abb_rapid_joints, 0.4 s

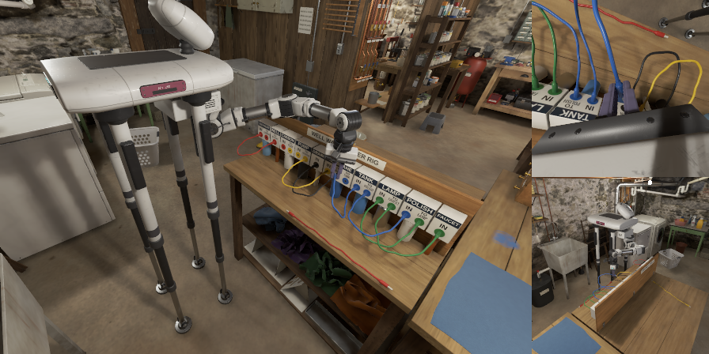R joints 31 104 83 76 79 100 40, 448 -552 1081, 2 1 -100, -52 85 0, 11. Torso joints 667. Base. Camera -282 -943 1625, 55 59 -59, 75 -66 4
MoveAbsJ [30.6,103.8,83.4,76.0,79.0,100.4,40.2], vmax, fine, tool0;
g_MoveTo 11.5;
Set_torso [667.1];
Set_base [0.0,0.0,0.0];

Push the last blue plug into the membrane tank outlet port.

MoveAbsJ [28.5,101.8,90.9,81.9,90.8,95.9,66.9], vmax, fine, tool0;
g_MoveTo 0.4;
Set_base [0.1,0.0,0.0];
